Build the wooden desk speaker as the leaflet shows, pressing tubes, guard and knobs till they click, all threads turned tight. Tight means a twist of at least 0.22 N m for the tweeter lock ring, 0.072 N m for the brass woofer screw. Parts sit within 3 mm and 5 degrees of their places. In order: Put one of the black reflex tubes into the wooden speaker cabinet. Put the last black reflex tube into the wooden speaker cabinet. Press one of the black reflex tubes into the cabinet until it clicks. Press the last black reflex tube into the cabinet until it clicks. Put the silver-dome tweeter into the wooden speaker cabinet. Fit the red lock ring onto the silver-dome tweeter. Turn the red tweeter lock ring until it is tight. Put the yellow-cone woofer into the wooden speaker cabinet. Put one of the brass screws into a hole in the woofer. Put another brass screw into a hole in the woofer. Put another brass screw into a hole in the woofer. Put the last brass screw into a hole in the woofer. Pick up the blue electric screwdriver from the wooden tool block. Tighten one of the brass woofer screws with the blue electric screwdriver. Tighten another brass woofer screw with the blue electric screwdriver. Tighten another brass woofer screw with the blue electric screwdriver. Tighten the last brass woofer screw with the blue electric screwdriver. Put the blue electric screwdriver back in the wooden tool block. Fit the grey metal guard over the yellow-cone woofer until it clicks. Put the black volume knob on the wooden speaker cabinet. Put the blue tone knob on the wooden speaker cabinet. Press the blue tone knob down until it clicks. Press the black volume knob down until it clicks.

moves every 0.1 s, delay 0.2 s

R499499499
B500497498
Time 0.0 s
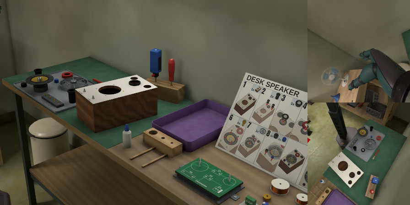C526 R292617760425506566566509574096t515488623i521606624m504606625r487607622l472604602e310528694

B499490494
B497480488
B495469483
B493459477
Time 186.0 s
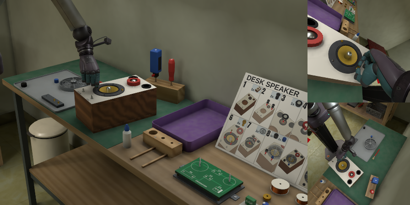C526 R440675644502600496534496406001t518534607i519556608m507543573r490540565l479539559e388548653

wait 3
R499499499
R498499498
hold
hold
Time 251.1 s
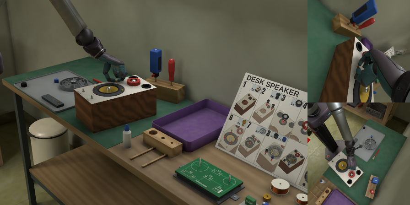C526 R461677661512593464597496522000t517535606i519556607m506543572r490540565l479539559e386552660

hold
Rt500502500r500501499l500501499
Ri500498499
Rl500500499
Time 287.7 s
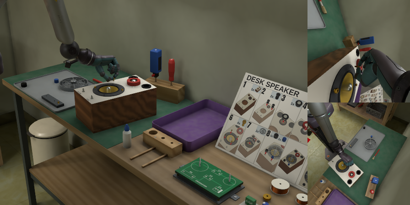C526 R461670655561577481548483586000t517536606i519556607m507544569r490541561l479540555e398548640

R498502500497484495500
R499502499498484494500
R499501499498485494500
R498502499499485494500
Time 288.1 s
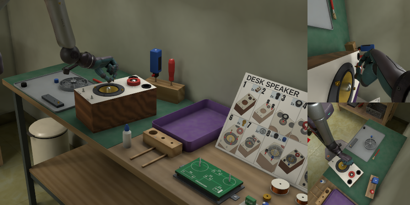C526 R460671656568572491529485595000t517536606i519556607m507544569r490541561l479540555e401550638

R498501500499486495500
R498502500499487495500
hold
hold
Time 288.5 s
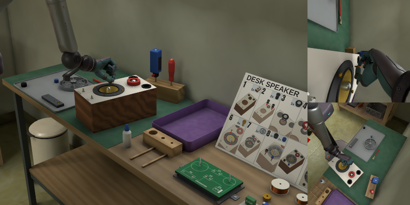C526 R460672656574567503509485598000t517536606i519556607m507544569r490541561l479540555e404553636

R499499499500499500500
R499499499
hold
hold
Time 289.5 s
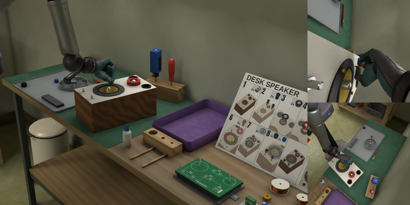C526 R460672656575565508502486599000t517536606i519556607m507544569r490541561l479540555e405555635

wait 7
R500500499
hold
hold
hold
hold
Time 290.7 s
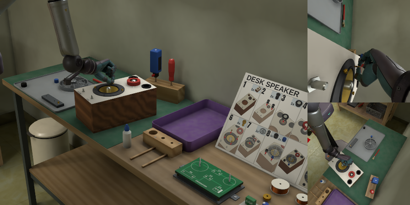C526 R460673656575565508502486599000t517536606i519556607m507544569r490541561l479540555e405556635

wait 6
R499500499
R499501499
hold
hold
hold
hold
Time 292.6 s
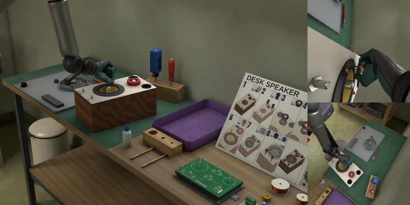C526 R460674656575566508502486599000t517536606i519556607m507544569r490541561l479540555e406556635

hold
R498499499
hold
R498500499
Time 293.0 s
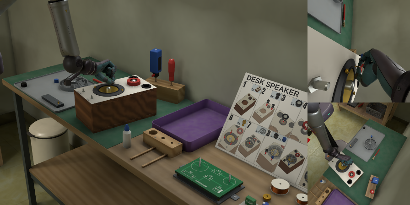C526 R460674656575566508502486599000t517536606i519556607m507544569r490541561l479540555e406556635

R498500499
hold
hold
hold
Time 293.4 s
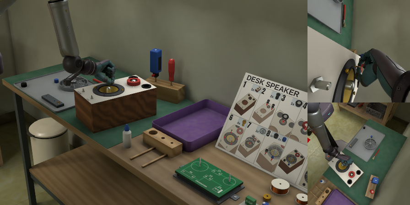C526 R460674656575565508502486599000t517536606i519556607m507544569r490541561l479540555e406556635

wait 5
R499500499
R499501499
hold
hold
hold
hold
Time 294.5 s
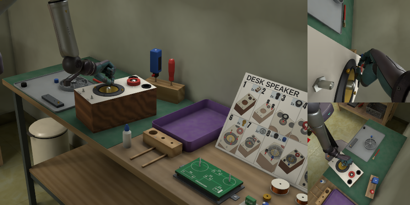C526 R460674656575566508502486599000t517536606i519556607m507544569r490541561l479540555e406557635

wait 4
R499500499
hold
R499501499
R500501500
hold
hold
Rt501501500i500498500
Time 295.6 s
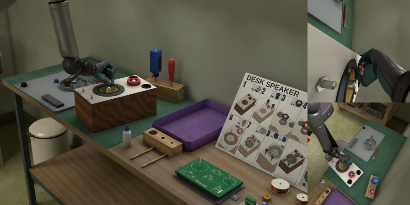C526 R460675656575565508502486599000t517536606i519556607m507544569r490541561l479540555e406557635

hold
hold
R499500499
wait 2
Ri500499500
R499499499t500499500i500499500
Rt500498500i500502500
Rt500496500i500504500
hold
Rt500499500
Ri499502499m500500503r500500502l500500502
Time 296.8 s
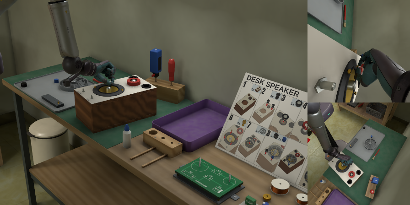C526 R459675656575566508502486599001t518535606i519558608m507544569r490541561l479540555e406557635

Rm500500504r500499503
Ri500501500m500500504
Rr500499503l500500502
R499498499m499500502r500500502
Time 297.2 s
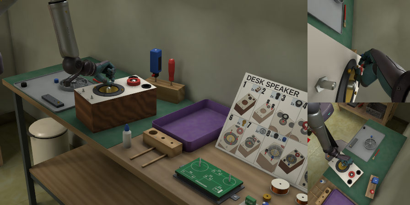C526 R460675656575566508502486599004t518534606i518561607m507544572r490540563l478540557e406557635

R499497499t500499501r500500502
R499495499l501499501
R499493500
R499491500
R499488500l500499501
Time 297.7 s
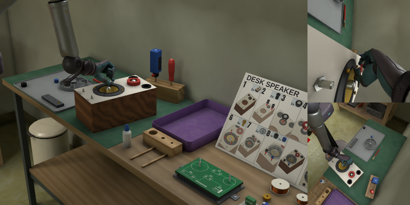C526 R460674656575565508502486599005t518533606i518561608m506544574r490540566l478540558e406556635

R500489499
R500492499
hold
hold
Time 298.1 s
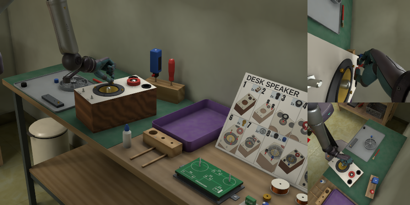C526 R460671656575565508502486599005t518533607i518561608m506544574r490540566l478539560e404553635

hold
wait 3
R497492500501504501500t500498500i499502500
R495485501502508502500
R489484503503514503500
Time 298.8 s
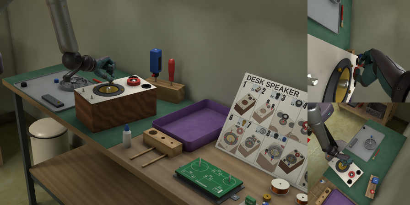C526 R460670656575566508502486599005t518533607i518561608m506544574r490540566l478539560e404553635

R484490504504518504500
R481497505504521505500
R481501505504522505500
R480503505504523505500
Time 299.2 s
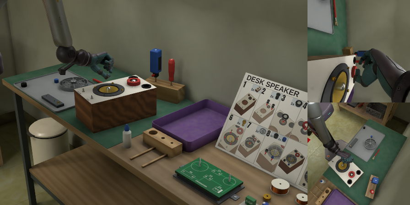C526 R456666657573568498520482596008t517531607i518563608m506544574r490540566l478539560e399547636

R480504505504523505500
R481504505504523505500
R481505504504522505500
R482505504505522505500
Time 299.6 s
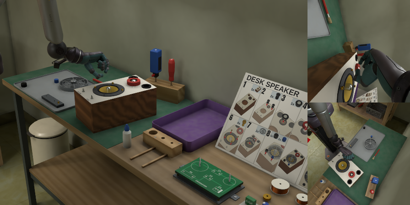C526 R449667658565574482546480586008t517531607i518563608m506544574r490540566l478539560e394546643

R482506504505522505500
R482506504504523505500
R482506504504523505500
R482506503504523505500
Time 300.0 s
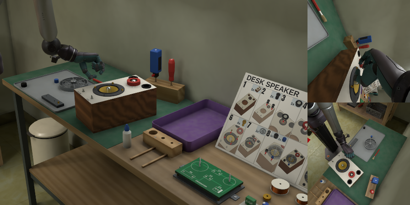C526 R442669659554579471569479570008t517531607i518563608m506544574r490540566l478539560e389545649

R482507503505522505500
R483507503505522505500
R483506503504522506500e496501506
R483506502504523506500e498501504
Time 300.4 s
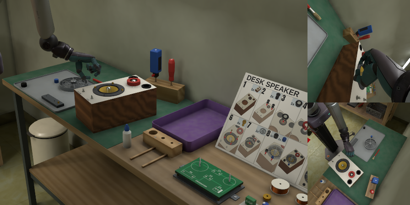C526 R436672661540584462586480547008t517531607i518563608m506544574r490540566l478539560e385545655

R483506502504523506500
R483507502504522505500
R483507502505522505500
R482507502505522504500
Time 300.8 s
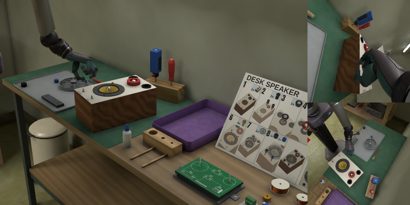C526 R429675662523588458597485521008t517531607i518563608m506544574r490540566l478539560e384546657

R483507502505522502500
R482507502505522500500
R482506502505522498500
R481506501506522496500
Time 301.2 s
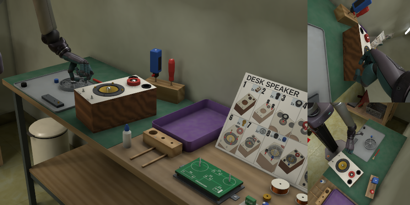C526 R422677663508591459599488494008t517531607i518563608m506544574r490540566l478539560e384548658

R481507501506523496500
R482507501505522495500
R482507502505522496500
R482507502505522496500
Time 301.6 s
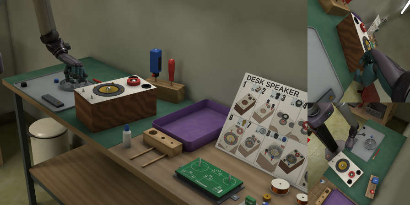C526 R416680664502593464594486470008t517531607i518563608m506544574r490540566l478539560e385551660

R482507501506522496500
R482509501506522496500
R482509501506522496500
R482509501505522496500
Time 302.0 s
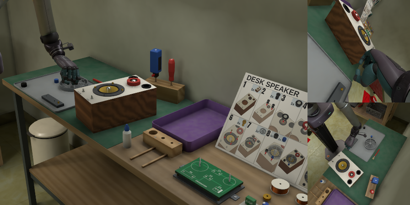C526 R409683666498596471580484442008t517531607i518563608m506544574r490540566l478539560e385554663

R483509501505522496500
R483510501505522496500
R484511501506522496500
R484512500506522495500
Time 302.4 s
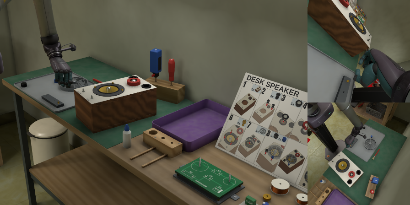C526 R404686666496597477563485424008t517531607i518563608m506544574r490540566l478539560e386558664

R485513500506522495500
R485514500506522496500
R487515500506522496500
R490516500505521496500
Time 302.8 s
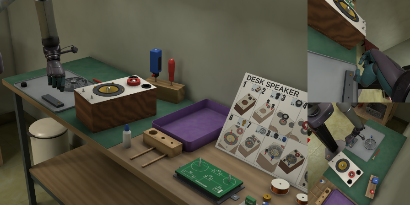C526 R397691667497599486536488407008t517531607i518563608m506544574r490540566l478539560e388561665

R492516499505520497500
R495513499504516497500
R497510499503512498500
hold
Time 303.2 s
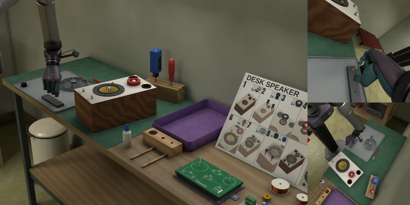C526 R394697668499600493511493401008t517531607i518563608m506544574r490540566l478539560e390566665

R500502499501503500500
R500500498
hold
hold
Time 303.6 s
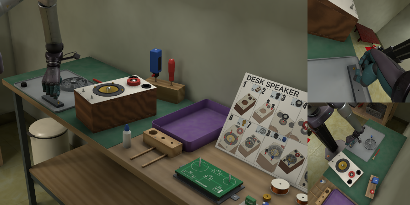C526 R394699668500600495503495400008t517531607i518563608m506544574r490540566l478539560e392568665

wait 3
R500507499
R500513499e498512507
R500516499
R500513500
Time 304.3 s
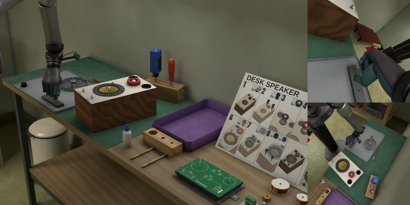C526 R394699668500600495503495400008t517531607i518563608m506544574r490540566l478539560e392568665

R501510499
R501509499
hold
R500503499
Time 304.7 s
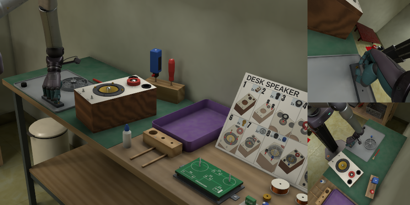C526 R394704668500600495503495400008t517531607i518563608m506544574r490540566l478539560e392573667

hold
hold
hold
hold
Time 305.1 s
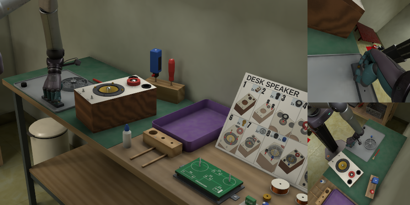C526 R394706668500600495503495400008t518531607i518563608m506544574r490540566l478539560e392574667

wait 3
Rt500500499
R500500498
hold
hold
Rt500500501
hold
Rt500504501i501495500
Rt500505500
Ri501495500
Ri501494500
Ri500495500
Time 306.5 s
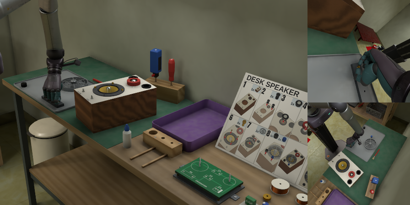C526 R394706668500600495503495400003t518534607i518560608m506544574r490540566l478539560e392574667

Rt500497500i500499499
Rm500500499l501501499
Rr500500499
Rt500501500i500499500
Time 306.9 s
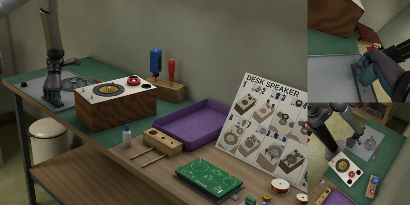C526 R394706668500600495503495400001t518534606i519556608m506544574r490540566l478539560e392574667

Rm500500499l500500499
R500499499
R500496499
R500491499i500499500r500501499
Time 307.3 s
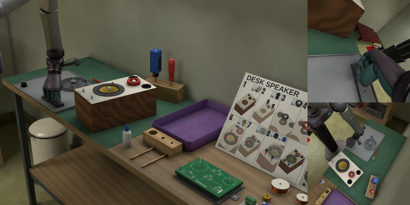C526 R394706668500600495503495400001t518534606i519556608m506544573r490540565l479539558e392574667

R500485498
R501478498500499500500
R505464495500497500500i500498499
R510451491500496500500t500501499
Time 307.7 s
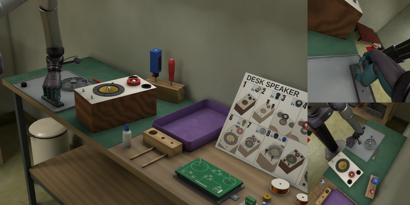C526 R394703668500600495503495400001t518534607i519556608m506544573r490541564l479539558e392572666

R520444484500495500500
R528446478500495500500
R537453471500494500500t500501500e498458466
R543460466500494500500
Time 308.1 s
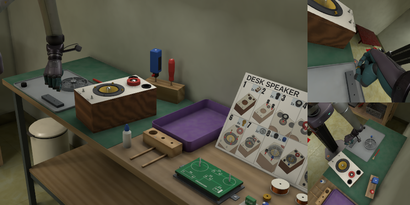C526 R398686665500600495508495400000t518534606i519555608m506544572r490541564l479539558e391559660

R548468463500495500500
R551475461500495500500
R553482460500495500500
R554487459500494500500
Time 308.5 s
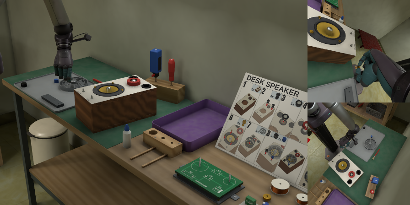C526 R414673654500600496514496401000t518534606i519555608m506544572r490541564l479539558e391545647

R554490459500494499500
R553493459500494499500
R551497461500495499500
R547503464500496500500e514509484
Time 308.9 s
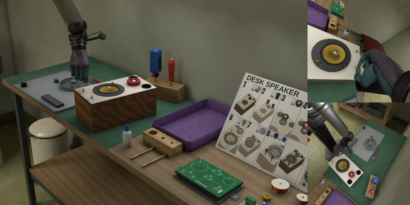C526 R433668640500600496521496402000t518534606i519555608m506544572r490541564l479539558e395542636

R535511473500496500500
R521516483
R509513492
R502507497
